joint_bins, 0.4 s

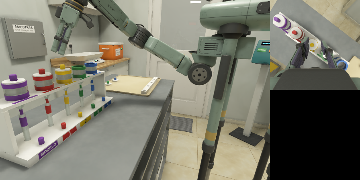R joints -16 115 -69 66 -88 98 -147, 616 512 300, 25 33 -91, 79 -61 -1, 38. Torso joints 618. Base. Camera 22 837 343, 56 -77 -32, -80 -59 2

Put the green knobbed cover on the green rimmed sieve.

177 123 140 164 135 133 142 81 128 128 128 128
